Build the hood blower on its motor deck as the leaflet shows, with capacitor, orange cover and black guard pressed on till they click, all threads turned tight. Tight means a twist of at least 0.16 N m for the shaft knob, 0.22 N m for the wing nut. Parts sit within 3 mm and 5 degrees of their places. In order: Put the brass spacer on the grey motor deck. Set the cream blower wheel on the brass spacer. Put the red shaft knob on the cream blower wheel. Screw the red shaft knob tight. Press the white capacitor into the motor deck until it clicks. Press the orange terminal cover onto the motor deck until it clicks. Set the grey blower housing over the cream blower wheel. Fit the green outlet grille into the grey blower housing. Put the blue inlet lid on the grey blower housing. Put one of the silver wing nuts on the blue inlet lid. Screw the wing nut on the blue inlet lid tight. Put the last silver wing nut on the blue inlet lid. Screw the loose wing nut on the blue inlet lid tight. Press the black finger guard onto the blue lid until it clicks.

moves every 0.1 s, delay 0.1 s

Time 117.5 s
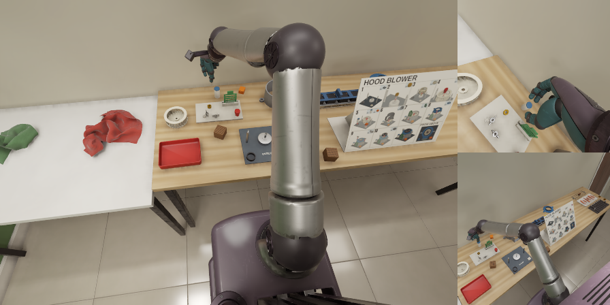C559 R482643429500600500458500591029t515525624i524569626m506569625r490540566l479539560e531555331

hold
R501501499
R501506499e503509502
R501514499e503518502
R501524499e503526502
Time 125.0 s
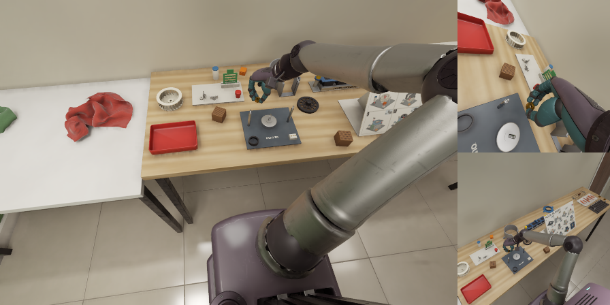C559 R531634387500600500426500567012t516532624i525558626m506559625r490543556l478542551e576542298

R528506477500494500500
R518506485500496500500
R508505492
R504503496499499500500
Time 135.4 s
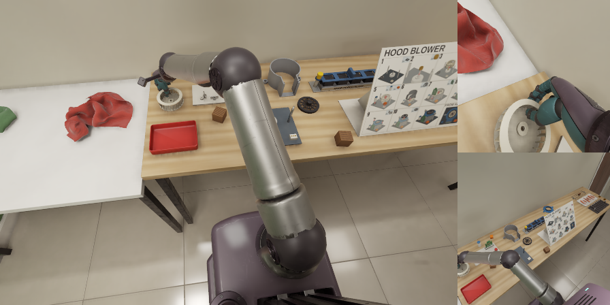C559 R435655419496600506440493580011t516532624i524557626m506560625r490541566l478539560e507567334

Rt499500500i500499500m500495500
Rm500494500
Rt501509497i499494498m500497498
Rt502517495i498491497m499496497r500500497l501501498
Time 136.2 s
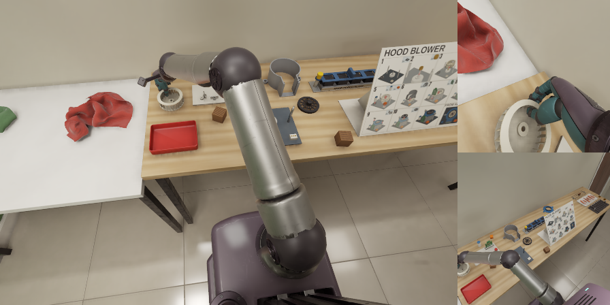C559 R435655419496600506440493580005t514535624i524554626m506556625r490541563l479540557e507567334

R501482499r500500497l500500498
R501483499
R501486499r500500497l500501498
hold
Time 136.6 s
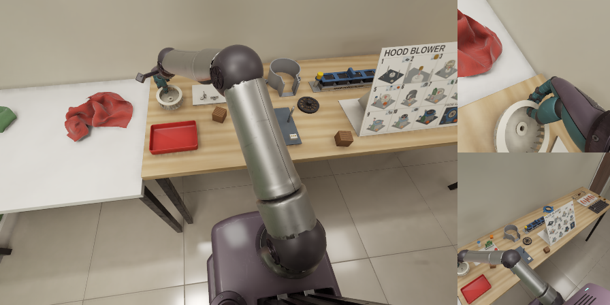C559 R435651419496600506440492580001t515537624i523552625m506555625r490541560l479540555e507565333

Rt501514495i499493498m499493497r500501498l500501498
Rt502515494i498492497m499492496r500501498l500501498
Rt502517493
Rm500491496r499501499
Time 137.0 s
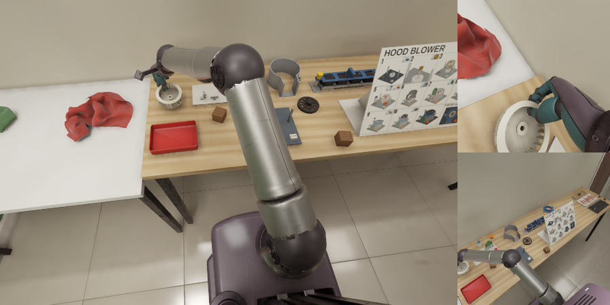C559 R435649419496600506440492580000t515537624i524550625m506555625r490541557l478541552e508564333

Rm500492496
Ri498492497r499501499l500500499
hold
hold
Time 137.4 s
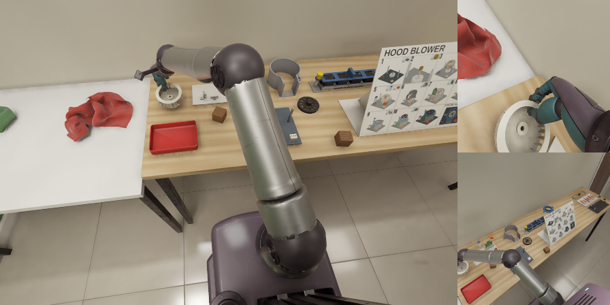C559 R435649419496600506440492580000t515538624i523550625m506554624r490542556l478542551e508564333

hold
hold
R502489499
R503479499
R507462498e512487495
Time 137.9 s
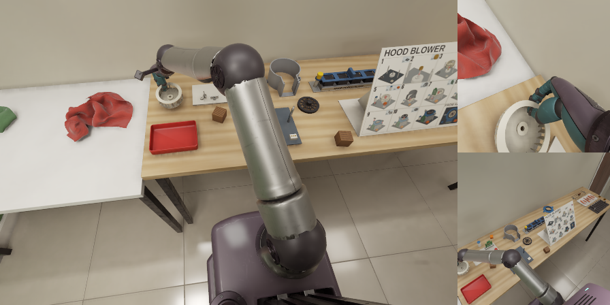C559 R435648419496600506440493580000t515538624i523550625m506554624r489542556l478542551e508563332

R513452496499501500500
R525444493499503500500
R537444489498505500500
R550452486498507500500
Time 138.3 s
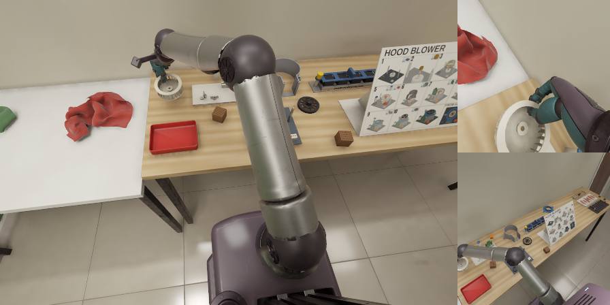C559 R438635418496600506441493580000t515538624i523550625m506554624r489542556l478542551e513558329

R560464483497509500500
R568478482496510500500
R571488481496510500500
R573494480496510500500
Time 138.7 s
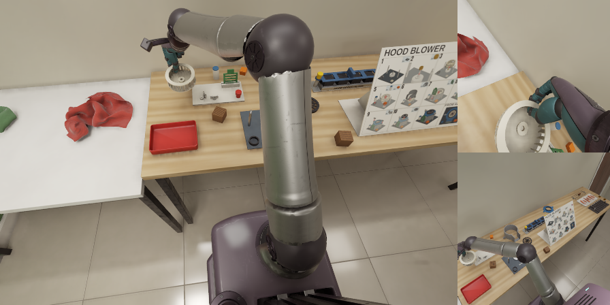C559 R456622414496600504449495586000t515538624i523550625m506554624r489542556l478542551e523545320

R573497479496510500500
R574498479496510500500
R574499480497510500500
R574500480497510500500t501516494m499493497r500501500
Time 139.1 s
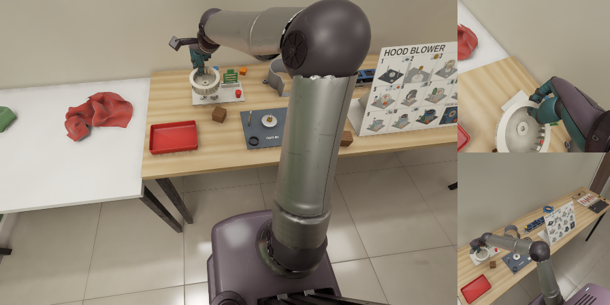C559 R482621406496600500460499592000t515538624i523550625m506554624r489542556l478542551e536536307

R573500480497510500500t501513496i499493497m499494498
R573499480496510500500t501512496i499494497m499495498
R573500480496510500500t501511497i499495498
R573503480496510500500t501513496
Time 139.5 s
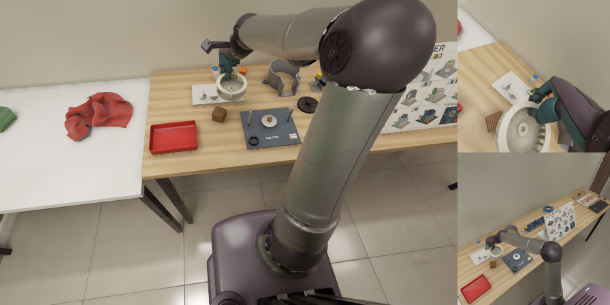C559 R503621401495600497470501595000t514537624i523549625m506554625r490543556l478542551e541533300

R572508480497510500500
R568517481497509501500t501515495i499494498m500494497
R561525483497509501500t502516494i499493497m500493496
R546532487t502517494i498493497m500492496
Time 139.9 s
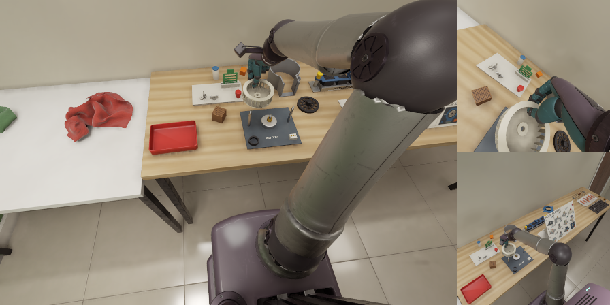C559 R527623395494600494481505598000t514537624i523550625m506555625r490543556l478542551e546531293

R531534491498504500500t501511496i499496498m500494497
R516529494
R507520497
R502511498500501500500t501512496
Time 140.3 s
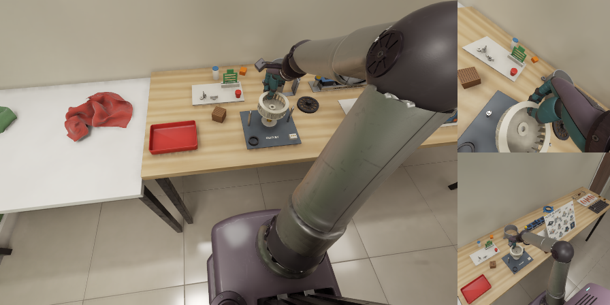C559 R539634391493599492486507599000t514537624i524550625m507554625r490543556l478542551e551532295

hold
hold
hold
hold
hold
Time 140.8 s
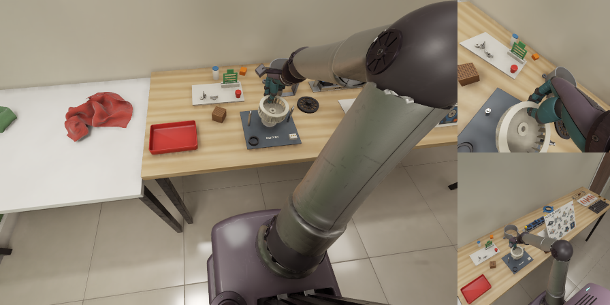C559 R540637391493599492487507599000t514537624i524550625m507554625r490543556l478542551e552532296

hold
R500500499
hold
hold
R500499499
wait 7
R499500499500500499500t502512496
R498502499500500497500
R497503500499500496500
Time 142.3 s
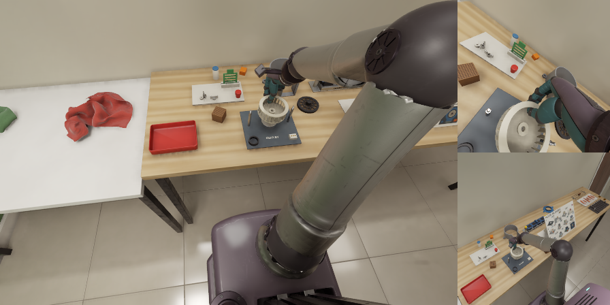C559 R539637391493599492487507599000t515537624i524550625m507554625r490543556l478542551e552533296

R498503500499500496500
R498502500499500497500
R499502499500499497500
hold
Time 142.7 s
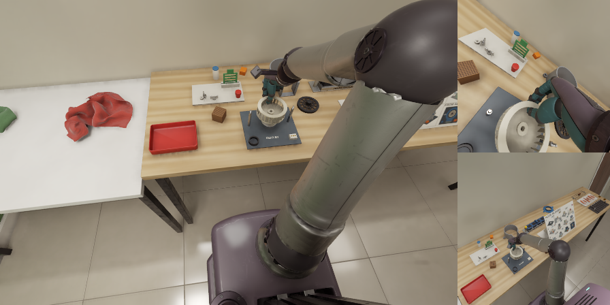C559 R539638391497600491488508599000t515537624i524550625m507554625r490543556l478542551e549532297

R500500499
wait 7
R501503499499501500500
R501507499
R501510499
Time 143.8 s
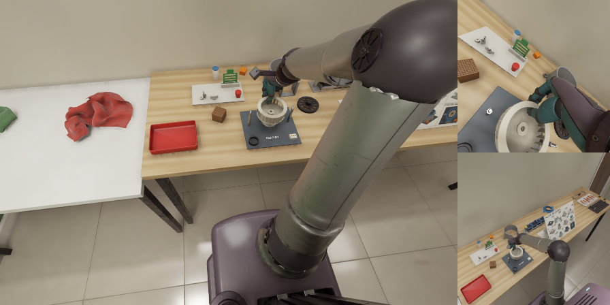C559 R539639391499600491487508599000t515537624i524550625m507554625r490543556l478542551e548533298

R501510499
Rt502514495i498495498m499493497
Rt503516495i498494498
Rt503517494i498493497m499492496
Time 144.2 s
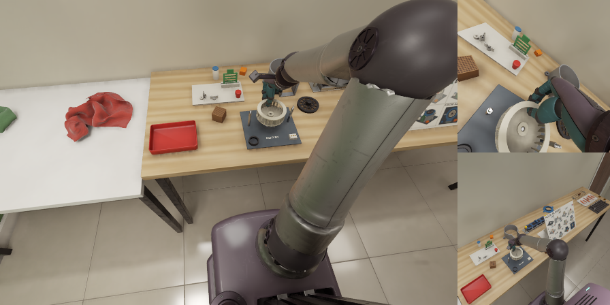C559 R539642391499600491488509599000t515537624i524550625m507554625r490543556l478542551e549533300

hold
hold
R500502499500500501500
R501504499
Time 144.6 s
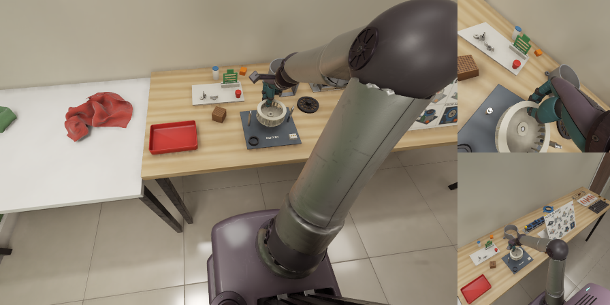C559 R539642391499600491488509599000t515538624i524550625m507554625r490543556l478542551e549533300

R501506499
R501507499
R500507499501500501500
R500506499
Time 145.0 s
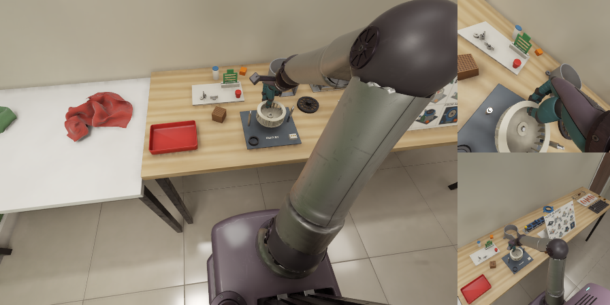C559 R539644391498600491488509599000t515538624i524550625m507554625r490543556l478542551e550534301

R500504499
Rt502511496i499496498m499494497
hold
hold
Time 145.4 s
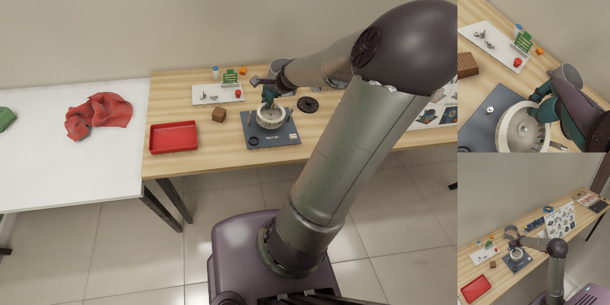C559 R539646391497600491487508599000t515538624i524550625m506554625r490543556l478542551e551535302

Ri499496499
hold
Rt501506498i499498499m500497498
Rt499500500i500500499m500499500
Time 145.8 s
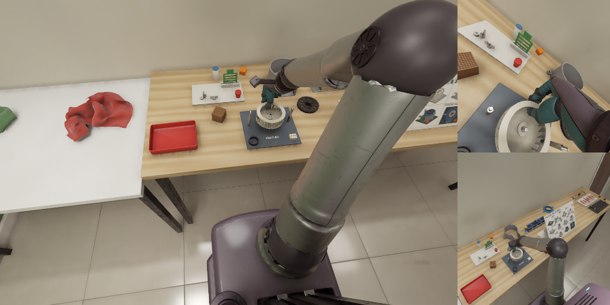C559 R539646391497600491487508599000t515537624i524550625m506555625r490543556l478542551e551535302

Rt500498500i500502500m500502500
Rt500496500i500504500m500504500
Rt500490500i501515501m500511500r500499502l500499501
Rt500488500i501518500m500511500r501496504l501498505
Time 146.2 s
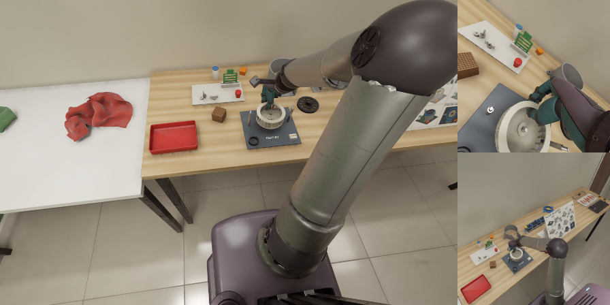C559 R539646391497600491487508599011t515532624i524556625m506560625r490543556l478541551e551535302

Rt500493500i500512500r500499505l501499504
Rt501499500i499504500r500499503l501498504
Rr500501504l501499504
Rl500499504
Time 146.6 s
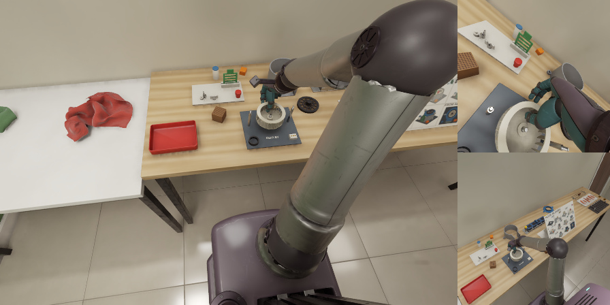C559 R539646391497600491487508599027t515525624i524568625m506568625r490541561l479539556e551535302

Rr500501503
Rr500500502
hold
Rr500499501
Rr500499501
hold
R501498499
R501490499
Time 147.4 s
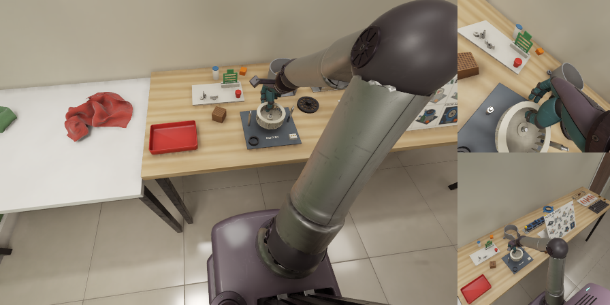C559 R539646391497600491487508599027t515526624i524567625m506568625r490540566l478539559e551535302

R499481500
R493470506
R485466514502500499500t500494500i500506500m500506500
R472471528503500499500t500493500i500507500m500507500
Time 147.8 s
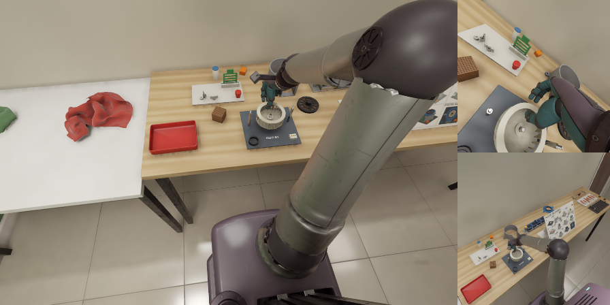C559 R538641392497600492488508599027t515526624i524567625m506568625r490540566l478539559e549533299

R461482540504500499500
R454494547505500499500
R454503547505500498500
R462511539
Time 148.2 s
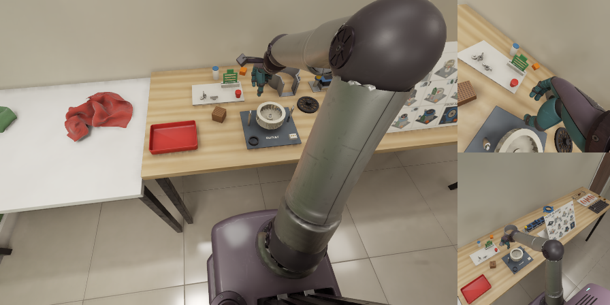C559 R528634403498600495488505599040t515520624i524574625m506574625r490540566l478539559e543535304

R471517528504500499500
R483518516
R492515508
R498509502
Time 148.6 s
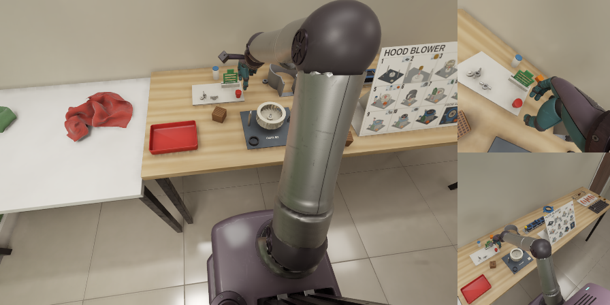C559 R517638414500600499488501599040t515519624i524574625m506575625r490540566l478539559e536540313

R500504500
hold
hold
hold
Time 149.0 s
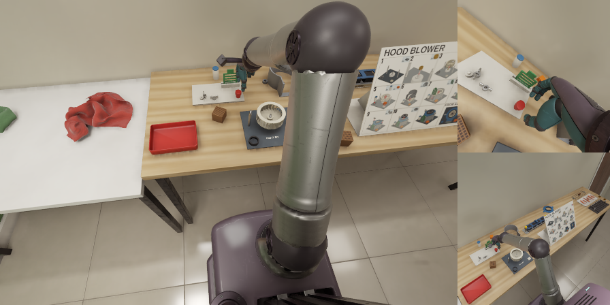C559 R516641415500600500488500599040t515519624i524574625m506575625r490540566l478539559e535541315

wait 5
R497508500
R493516501
R491524502
R492525502
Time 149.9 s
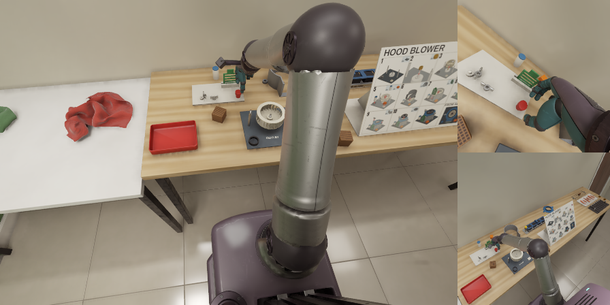C559 R514645416500600500488500599040t515519624i524574625m506575625r490540566l478539559e534542317

R495522500
R498516499
R500510499
hold
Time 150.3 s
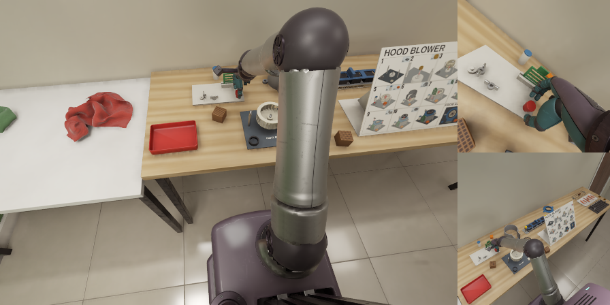C559 R513651416500600500488500599040t515519624i524574625m506575625r490540566l478539559e532545320

hold
Rt500506500i500494500m500494500
Ri500498500m500498500
Rt502523494i499489498m500490497r500500498l501501499
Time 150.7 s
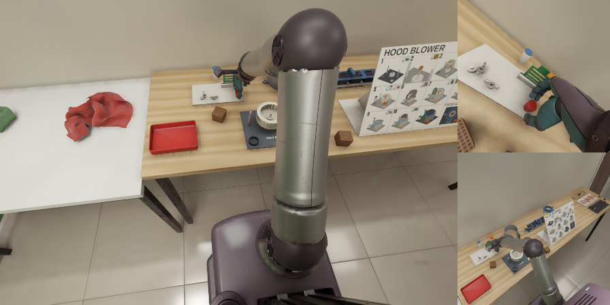C559 R513652416500600500488500599035t515522624i524571625m506572625r490540566l478539559e532545321

Rt500504500i500495500m500495500r500500501l501500501
Rt499500501r500500501
Rt500508498i499495499m500496499r499500500l501500500
Rt504533486i498486495m499487494r500500497l500500498
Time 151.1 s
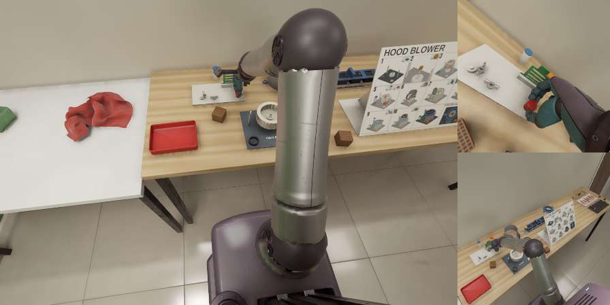C559 R513652416500600500488500599023t515529624i524566625m506567625r490540566l479539560e532545321

Rt507546473i497477490m499478489
Rt506543474i497476490m499479489r500500497l501500497
R501496499t506543475i497473489m499476488r500500497
R501492499t505540477i497474490m499477489r500500497l501501497
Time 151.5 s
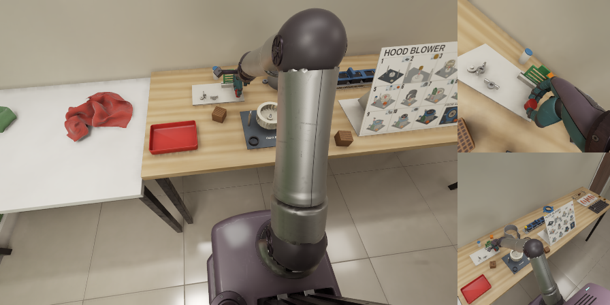C559 R513652416500600500488500599017t516534623i524566625m506566624r490540563l479539557e532545321

R500486499t504535482i495479492m501479491r500500497
R500483499t503528487i492490496m501482493r500500497l500500498
R500483499t506520492i494494498m497483494l500500498
R501487499t507512496i496497499m499486495r500501497l500500498
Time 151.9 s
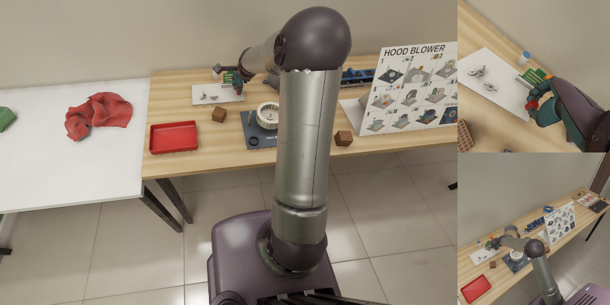C559 R513648416500600500488500599014t512536622i526560624m506570626r490540559l479539554e532544319

R501492499t506504499i497500500m501490496l500501498
Rt504499500i497501500m501494497r500501497l500501498
Rt500502500m501492497r499501499
Rt499508498i499498499m500492497r499502499l500501499
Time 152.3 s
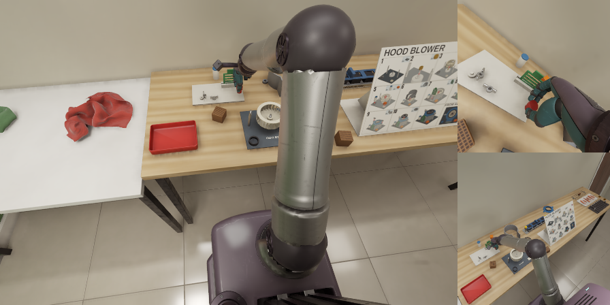C559 R513646416500600500488500599018t518532623i523563625m506567624r490541556l479541551e532543318

Rt499517495i499493498m500490497r499502500l500501500
Rt500522492i499492498m500489496
R501495499t500522492i499491498m500488496
R501487498t500520493
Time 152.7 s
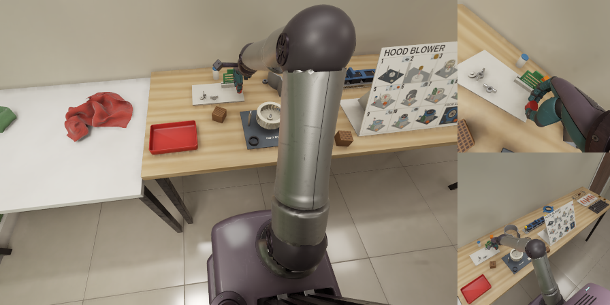C559 R513646416500600500488500599017t517532624i523563625m506566625r490543556l478542551e532543318

R504475495500497500500t499519494i499492498
R508464490500491500500t499517494i499494498m500489496
R516460481500483500500t498515495i499496498m500491496
R524462470500473500500t498512496i500497499m500493497e552486471
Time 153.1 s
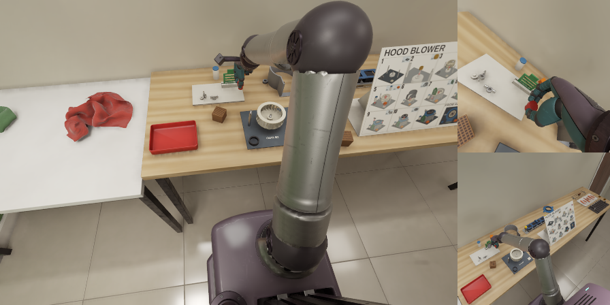C559 R514638414500600500482500598017t517532624i523562625m507566625r490543556l478542551e535540314

R530469461499465500500t498511496i500498499e557489469
R534478456500459500500t499512496i499497499m499491497e558495471
R535487454500456501500t501517495i499494499m499488496
R536494452500454501500t502522492i499492498m499486495
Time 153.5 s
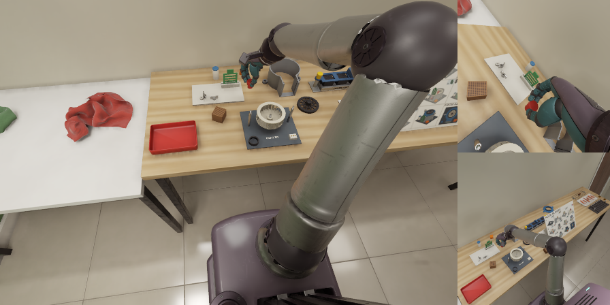C559 R523628402501600500447501585018t515532624i523562624m506566625r490543556l478542551e552536305

R537499451500454501500t502523491i499491497m500485494
R536505452500455501500t501522492
R534510456500458501500t500519494i499494498m500488496
R528516464499466501500t500517494m499489496
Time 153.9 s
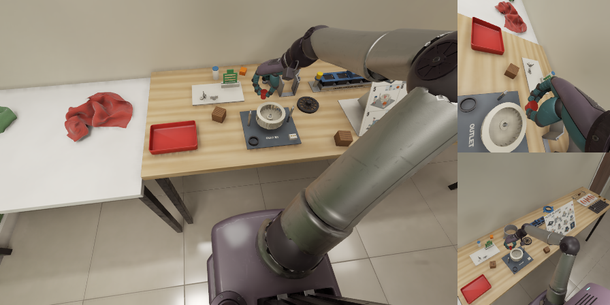C559 R535628387501600501412501548017t515532624i524561624m507566625r490543556l478542551e568538298

R520519473499474501500t500515495i499496499m499490496
R512518483t500513496i499497499m500491497
R506514491499492500500t500509498i500499500m500493498
R502508495t499507498i500499500m500494498
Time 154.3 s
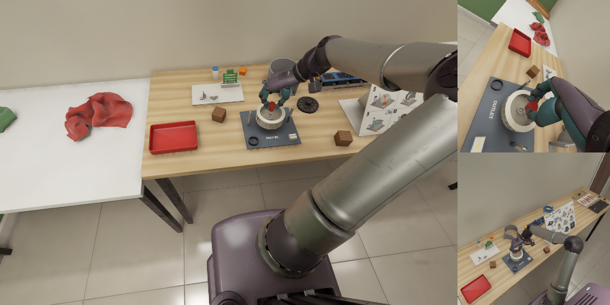C559 R541634379500600500402500522017t515532624i523562625m506566625r490543556l478542551e577543298

Rt499506498i499500500
hold
R500500499m500493498
Rt500508498i500499500m500492497
Rt501512497i500497499m500491496
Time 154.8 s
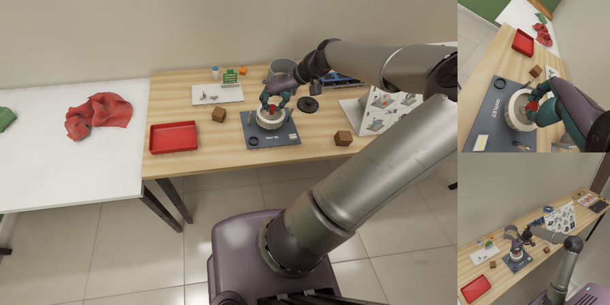C559 R542635378500600500402500520019t515531624i523563625m506566625r490543556l478542551e578544299

hold
hold
Rt500512497
hold
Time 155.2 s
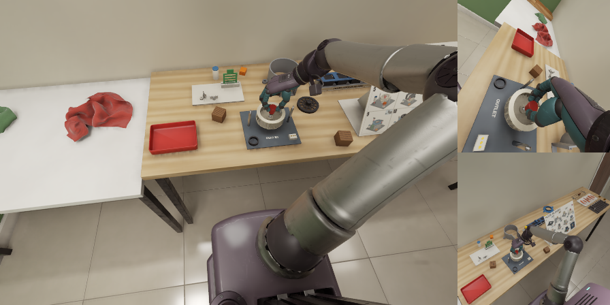C559 R542635378500600500402500520018t515531624i523562625m507566625r490543556l478542551e578544299

hold
R499502499t499511497i500499500
R498506498501500500500t499510497m499492498
R498509498
